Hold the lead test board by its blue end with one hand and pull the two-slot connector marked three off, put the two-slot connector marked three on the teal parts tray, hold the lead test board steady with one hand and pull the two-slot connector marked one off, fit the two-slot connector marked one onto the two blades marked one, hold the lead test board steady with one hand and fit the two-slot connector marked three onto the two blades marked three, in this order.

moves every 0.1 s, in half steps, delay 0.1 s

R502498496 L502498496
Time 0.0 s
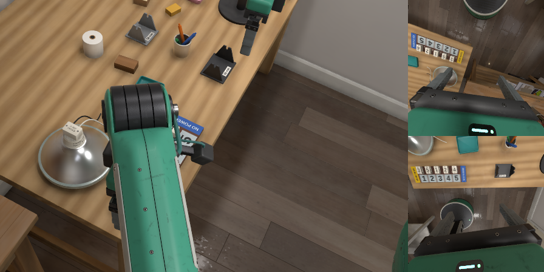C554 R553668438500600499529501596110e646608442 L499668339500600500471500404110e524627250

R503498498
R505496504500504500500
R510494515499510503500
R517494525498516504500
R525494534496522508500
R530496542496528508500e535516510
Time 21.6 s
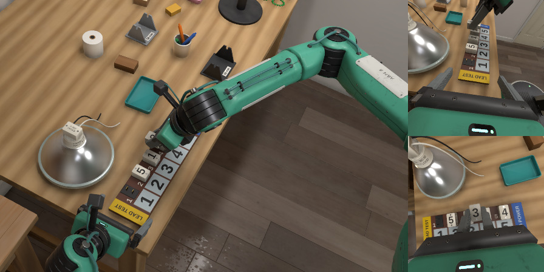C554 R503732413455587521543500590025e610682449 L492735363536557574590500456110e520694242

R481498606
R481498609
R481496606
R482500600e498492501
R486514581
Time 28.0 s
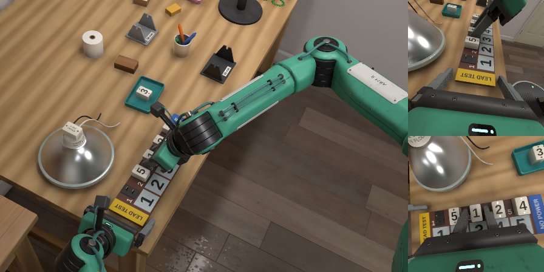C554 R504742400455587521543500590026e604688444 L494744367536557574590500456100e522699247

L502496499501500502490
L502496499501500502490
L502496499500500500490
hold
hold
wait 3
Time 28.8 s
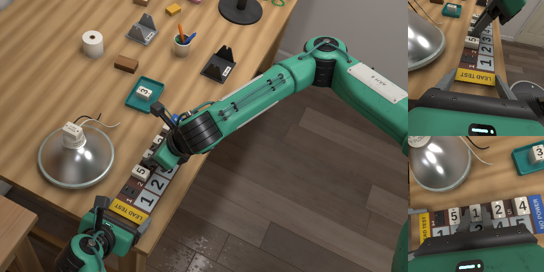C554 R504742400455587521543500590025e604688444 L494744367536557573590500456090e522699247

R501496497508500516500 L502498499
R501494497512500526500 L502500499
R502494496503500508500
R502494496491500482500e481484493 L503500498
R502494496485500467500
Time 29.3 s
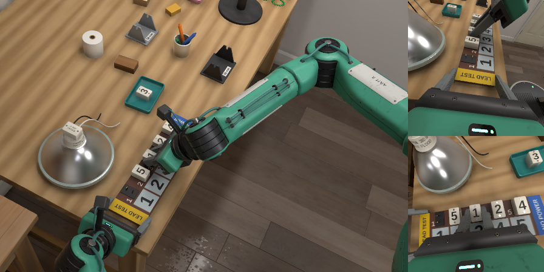C554 R504741400450583524543500590025e605690445 L494744367536557574590500456090e522699247

R502494496485500469500
R502492496497500495500
R502492496510500519500
R502490496516500532500
R502490496514498532500
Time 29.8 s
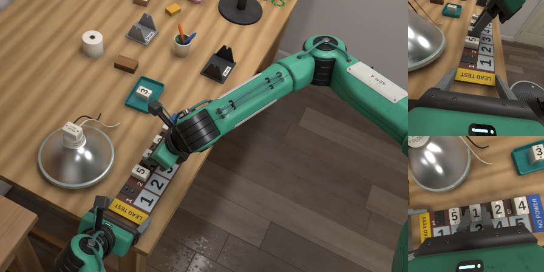C554 R504741400452585524543499590025e604688444 L494744367536557574590500456090e522699248

R502492496503498508500
R502492496491500482500
R501492497484500468500e472480490
R502492496485500469500e471482488
R502492496497500495500e491492497
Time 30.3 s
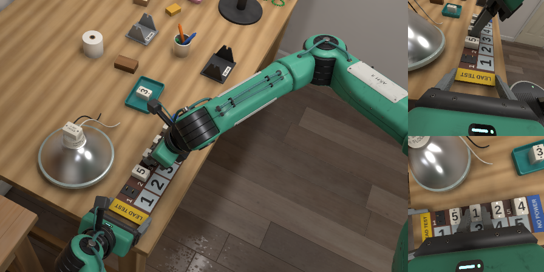C554 R504741400464592517543500590025e601686443 L494744367537557574590500456090e522699247

R502492496510500522500
R502490496516500535500
R502490496515500531500
R501492497504498507500
R501494497491498482500
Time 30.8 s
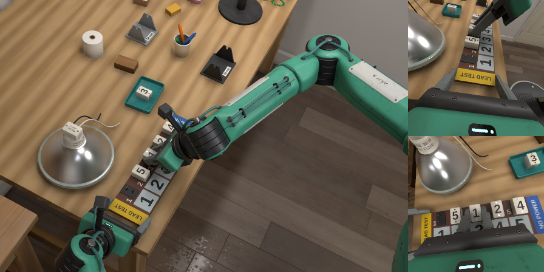C554 R504740400447581526543500590025e605688445 L494744367536557574590500456090e522699247

R501494497484500468500
R502494496485500469500
R502494496497500495500
R502492496509500518500
R503494498510500519500
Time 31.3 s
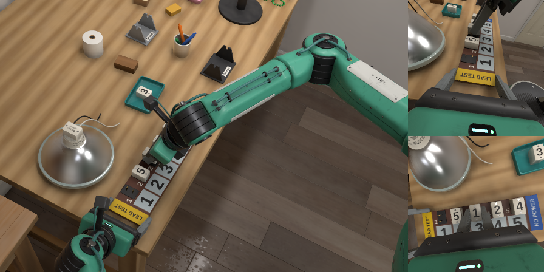C554 R504738400458589520543500590025e602686444 L494744367536557574590500456090e522699247

R502498499
hold
hold
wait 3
R503500501
hold
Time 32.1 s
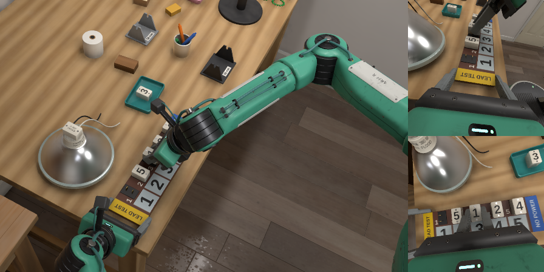C554 R504739400455587522543500590025e603686444 L494744367536557574590500456090e522699247

hold
hold
R499482496
R498466489e489484498
R488464467e468484485
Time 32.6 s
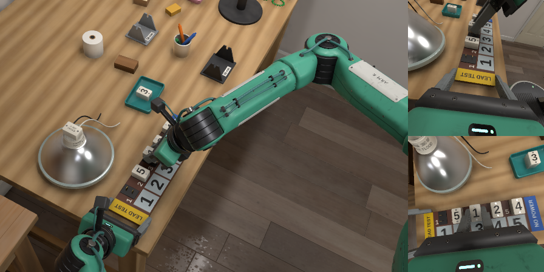C554 R504736399455587522543500590025e603685444 L494744367536557574590500456090e522699247

R475474444e449494469
R465486425e434504455
R462494420e433508449
R468506430e446510454
R476516446
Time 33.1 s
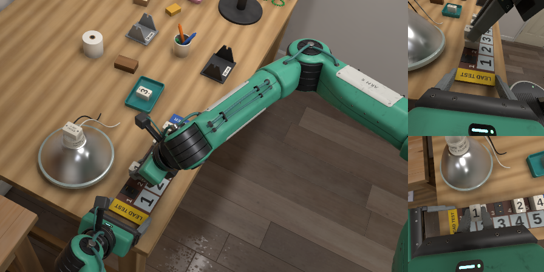C554 R495733382455587522543499590025e588685434 L494744367536557574590500456090e522699248

R488520467
R496520486
R499514496
hold
hold
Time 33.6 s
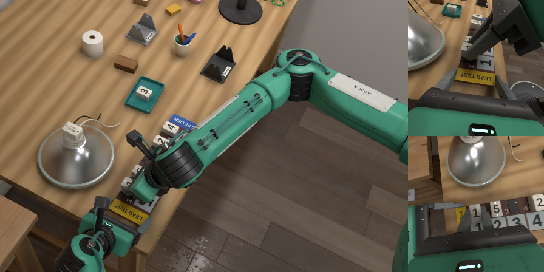C554 R493738377455587522543500590025e585688431 L494744367536557574590500456090e522699247

R502500499
hold
R502498499
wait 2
R500502500
R498506501
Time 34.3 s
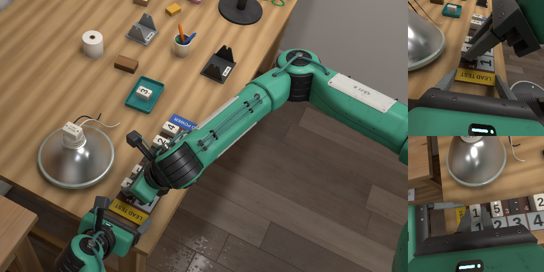C554 R493738377455587522543500590025e585688430 L494744367536557574590500456090e522699248

R500510500
R502508499
R502506499
hold
hold
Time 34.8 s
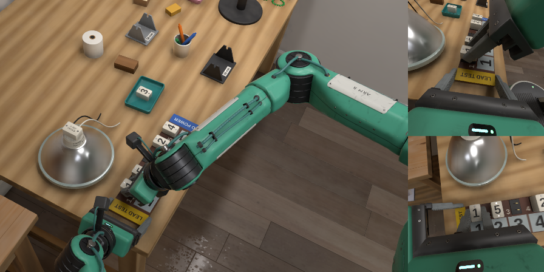C554 R493739378455586522543500590025e585689430 L494744367536557574590500456090e522699248

R502514499
R502524499499500498500
R502530499
R502536499498500497500
R503540501
R503536501
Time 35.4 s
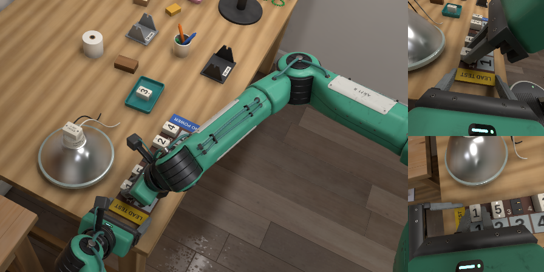C554 R493742378454586522543500590025e586691430 L494744367536557574590500456090e523699248

R503524501
R503516501
R502504499e497496499
R502494499501500497500e494490499
R502490499
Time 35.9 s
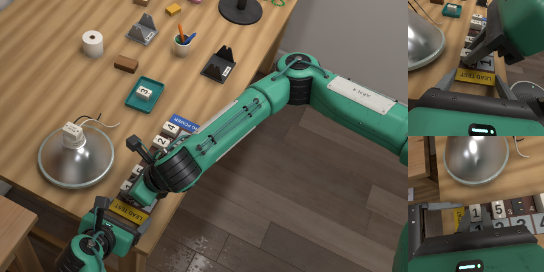C554 R493742378455587522543500590025e585690430 L494744367536557574590500456090e522699248

R502490499500500500500
hold
hold
R502494499500500500513
R502496499
hold
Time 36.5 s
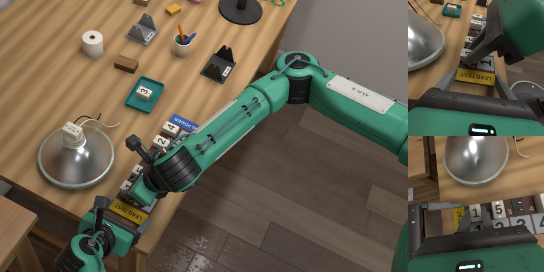C554 R493742378455587521543500590025e585690430 L494744367536557574590500456090e522699247

R503498498
R503484498
R504464502
R505456523
R508462548
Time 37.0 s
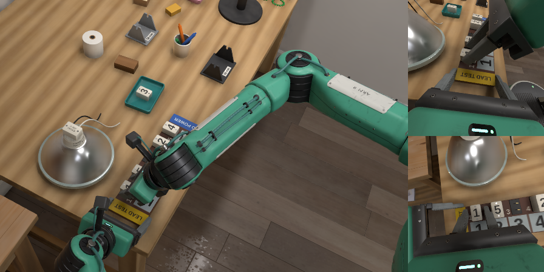C554 R493737378455587521543500590038e586687432 L494744367536557574590500456090e522699248

R509476575e535482535
R511490596e546484541
R512496605e554492541
R513498607e554492539
R513498607e551492534
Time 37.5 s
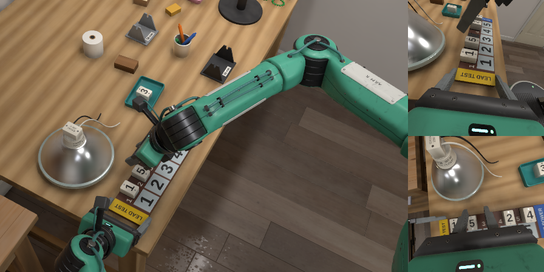C554 R495733399455587521543500590038e596684441 L494744367536557574590500456090e522699247

R512498605e549490530
R512498602
R513498604
R513498604
R512498602
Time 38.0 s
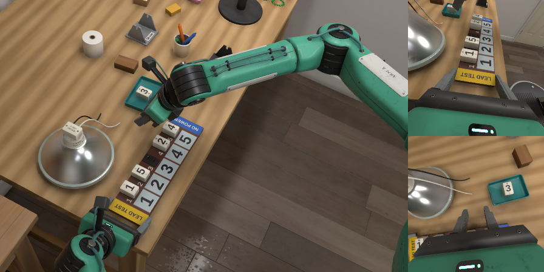C554 R497733427455587521543500590038e610681449 L494744367536557574590500456090e522699247

R511502596
R510508584e520494508
R508518552
R504522521
R502518503
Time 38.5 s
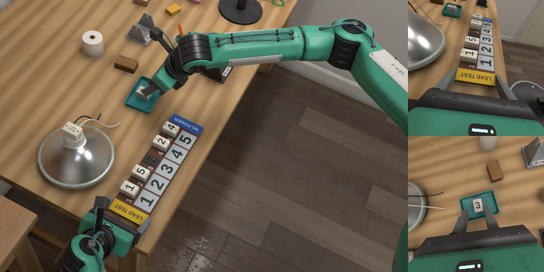C554 R500736451455587521543501590038e617681452 L494744367536557574590500456090e522699247

hold
hold
R501498497
hold
R502498499
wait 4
R501496497
R499496496
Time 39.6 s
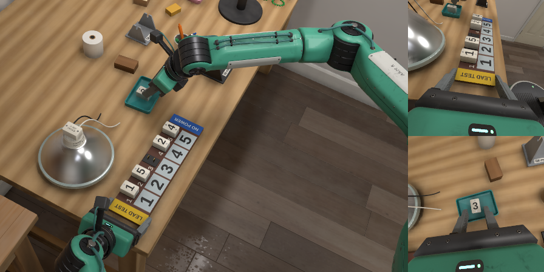C554 R500738451455587521543500590038e617681452 L494744367536557574590500456090e522699247

hold
hold
hold
R496506501500496500500
R489516502
R486522504
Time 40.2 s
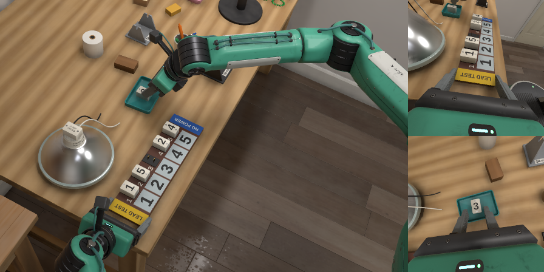C554 R499739452455587520542500591038e616682451 L494744367536557574590500456090e522699247

R488522503
R491522504
R492518503
R496510501
R499500498
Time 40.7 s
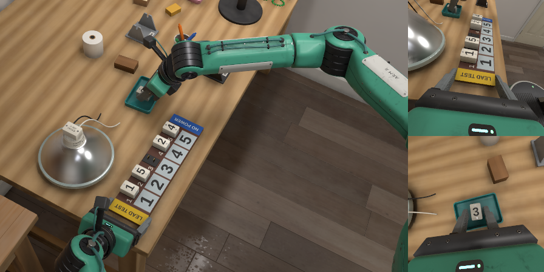C554 R496745453455587520542501591038e614684450 L494744367536557574590500456090e522699247

hold
hold
R501496497501500502462
hold
R502498499
hold
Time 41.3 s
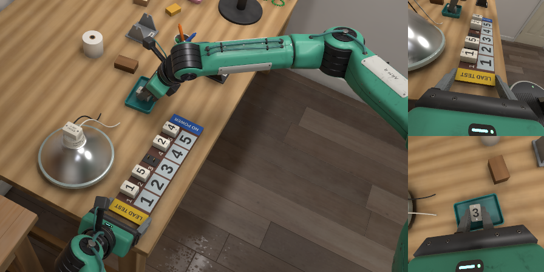C554 R495745453454586521542500591024e613685450 L494744367536557574590500456090e522699247

hold
hold
R502480499
R501460497
R502442492
R504440481
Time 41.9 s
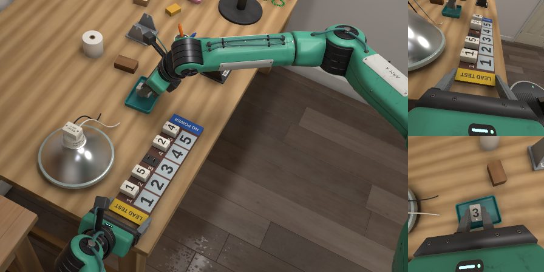C554 R495738453454586521542500591025e614682451 L494744367536557574590500456090e522699247

R508454454e491480501
R511476423
R514490402
R515496396
R515498396
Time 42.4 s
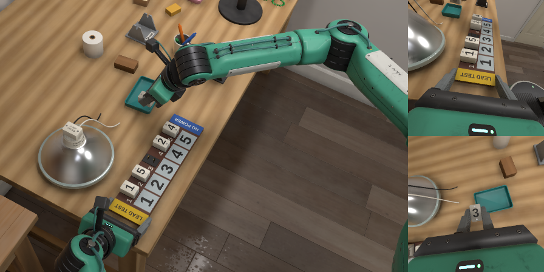C554 R498732436454586521542500591025e614680451 L494744367536557574590500456090e522699247

R516498394499502498500
R516498394e465504483
R517500398
R514504409
R511510426
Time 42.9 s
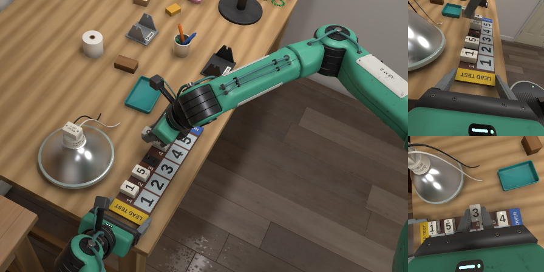C554 R503733406455587521543500590025e606683446 L494744367536557574590500456090e522699248

R506518455
R505524478
R503516493
R502506496
hold
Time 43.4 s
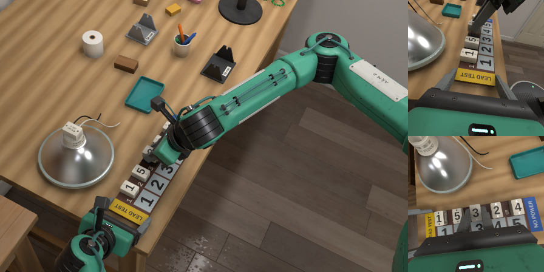C554 R504737400455587521543500590025e603686445 L494744367536557574590500456090e522699247

hold
hold
R502502499
R503508498500502500500
R503510498
R503510498
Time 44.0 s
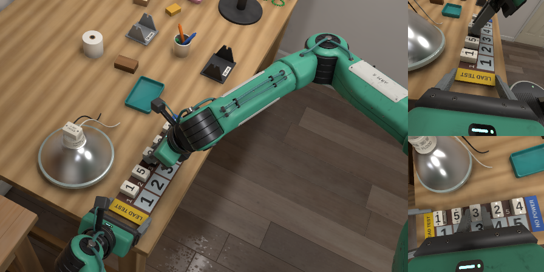C554 R504739400455587521543500590025e603686444 L494744367536557574590500456090e522699247

R502506496
hold
hold
R501514497
R501524497e495504496
R502530496
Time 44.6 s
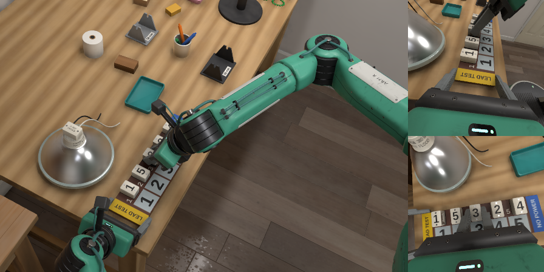C554 R504740400455586522544500590025e603687444 L494744367536557574590500456090e522699248

R502536496499500496500
R502540496
R501536497
R502526496
R503516498
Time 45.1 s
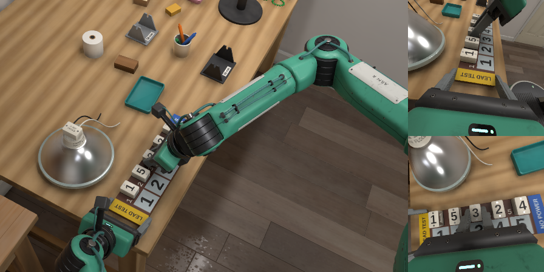C554 R504742400454586522544500590025e603687444 L494744367536557574590500456090e523699248

R502504496498500497500
R502492496
R502490496
hold
hold
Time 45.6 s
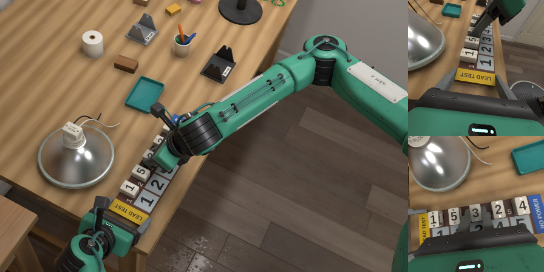C554 R504742400456587522544499590025e603687444 L494744367537557574590500456090e522699247

L503496498
hold
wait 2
R502494496501500502517 L502498499500500500518
R502498496
hold
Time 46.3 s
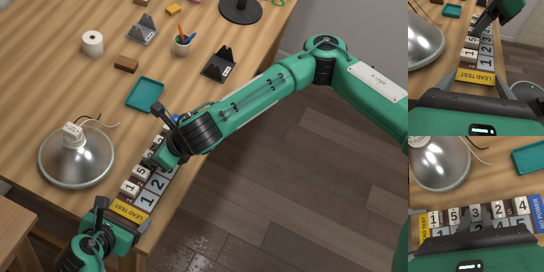C554 R504742400455586522543499590025e603687444 L494744367537557574590499456106e522699247

R503494498 L501496494
R508480494 L498486489501500502500
R518462491 L493472483
R529446486 L488454474
R532434484 L484440465
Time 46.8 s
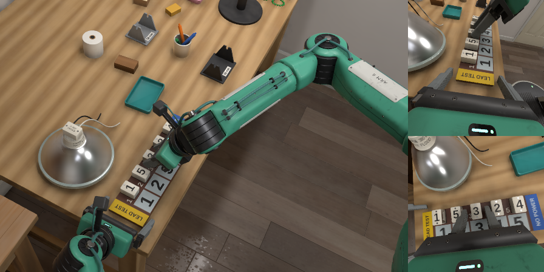C554 R506736399455586522543500590042e604685445 L493741365536557574590500456108e521696244

R534428482499500498500 L483436463
R534430482e503468508 L484440465
R527444487 L490452473
R519460490500500500500 L494466480
R510480493 L498480489
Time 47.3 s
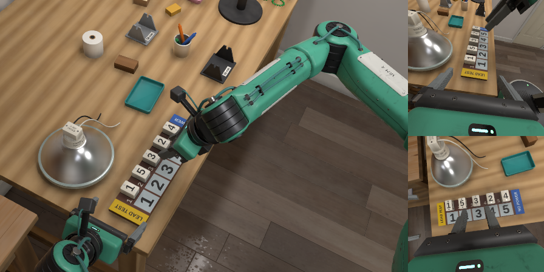C554 R514720395455587522543500590042e606678448 L489726357536557574590500456108e519690237

hold
hold
hold
hold
hold
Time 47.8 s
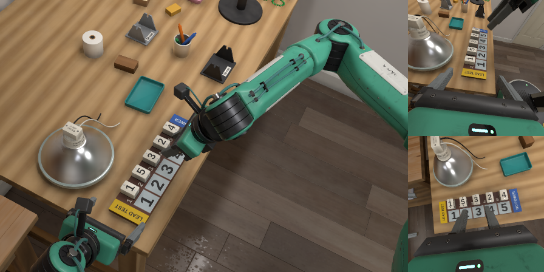C554 R515718395455587521543500590042e606678448 L489725356536557574590500456108e519689236

hold
hold
hold
hold
hold
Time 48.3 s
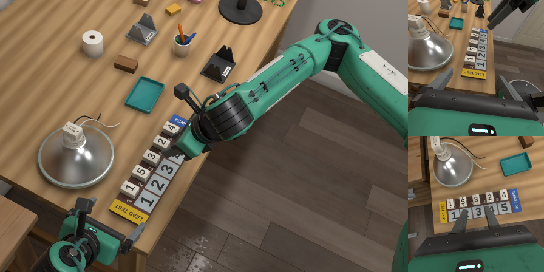C554 R515718395455587521543500590042e606678448 L489725356536557574590500456108e519689236

done
